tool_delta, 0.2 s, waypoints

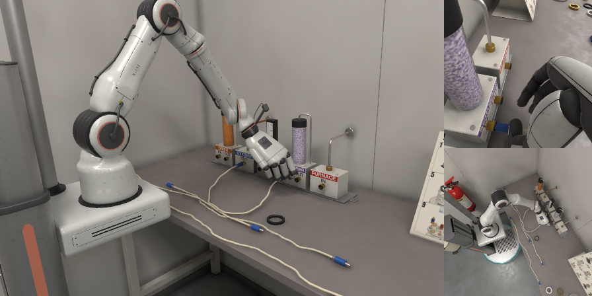R 196 484 1239, 29 89 36, 55 16 -82, 13, tips 24 43 154, 24 91 156, 9 62 105, -14 57 93, -31 55 84. Base. Camera 549, -2 29 96, 100 5 0

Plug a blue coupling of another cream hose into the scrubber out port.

R488539477491501514501t500500500i499500500m500500500r500500501l500500500 B500500500
